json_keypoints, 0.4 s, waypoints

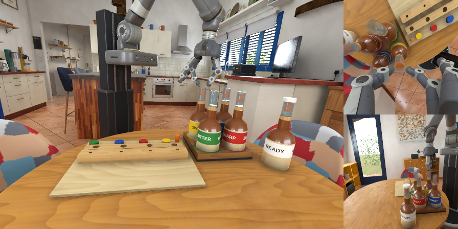R 584 -6 304, -4 -1 -100, -96 -27 4, 30, tips 0 -29 175, 30 99 174, 0 24 178, -30 109 170. Camera 936 -707 348, -58 77 -26, 79 61 5
{"arm": {"points": [587.9, -5.1, 424.0, 607.7, 0.6, 303.2, 559.7, -13.0, 305.0], "thumb": [0.0, -29.1, 175.4], "index": [30.3, 99.4, 174.1], "middle": [0.0, 24.1, 178.1], "ring": [-30.3, 109.1, 169.6]}}

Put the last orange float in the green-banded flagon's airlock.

{"arm": {"points": [563.5, -42.8, 450.9, 589.2, -35.6, 329.9, 529.7, -52.4, 332.1], "thumb": [0.0, -33.7, 175.3], "index": [30.3, 123.2, 157.8], "middle": [0.0, 31.3, 178.1], "ring": [-30.3, 122.1, 158.9]}}
